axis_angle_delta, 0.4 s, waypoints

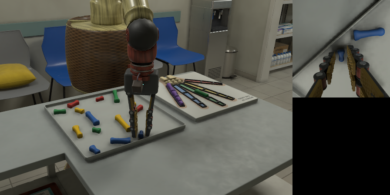R 652 -469 849, 1 0 -100, -83 -56 -1, 25. Base. Camera 1137 -1062 1289, -57 72 -40, 78 63 2

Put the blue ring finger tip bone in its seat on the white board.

position: 0.0 0.0 0.0; rotation: -0.73 -0.68 0.06 0.1; gripper: 0.0
base: 0.0 0.0 0.0
